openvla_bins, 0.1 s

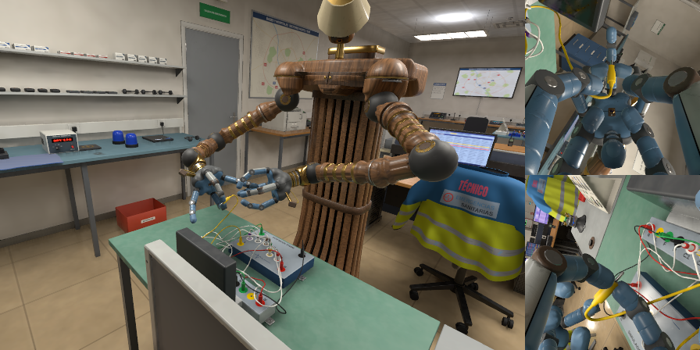R -133 99 942, 55 59 -59, 3 69 72, 4, tips 0 -11 162, 116 0 177, 0 13 163, -130 0 171. L -68 67 970, -94 26 -23, 23 -2 -97, 38, tips 0 29 179, 29 0 179, 0 -28 179, -28 0 179. Base. Camera 661, 5 -95 -30

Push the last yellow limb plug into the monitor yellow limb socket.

128 128 128 128 128 128 0 128 128 128 128 128 128 128 128 128 128 128 128 122 128 128 128 136 136 50 128 128 128 128 128 128 128 128 128 128 128 128 128 128 128
